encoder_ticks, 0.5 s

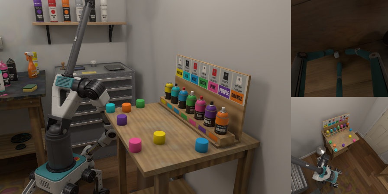R joints 55 5 -122 63 25 -48 11, 327 46 16, 0 0 -100, -9 100 0, 40, tips 0 -27 200, 22 13 200, -23 13 200. Torso joints 43. Base. Camera -934 -1123 1364, 84 43 -33, 45 -89 1
2670,2110,658,2769,2335,1504,2178,40,0,-27,200,22,13,200,-23,13,200,43,0,0,2048

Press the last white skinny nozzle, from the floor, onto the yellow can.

2691,2132,669,2845,2330,1457,2185,40,0,-27,200,22,13,200,-23,13,200,43,0,0,2048
